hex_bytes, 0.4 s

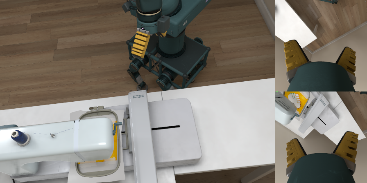R -8 562 484, -2 97 -24, 54 21 81, 87. L 443 571 769, 0 100 0, 64 0 77, 87. Camera 1007, -7 86 50, 100 8 0

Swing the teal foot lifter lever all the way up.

92F5639109C272166B00A800800800800800800009
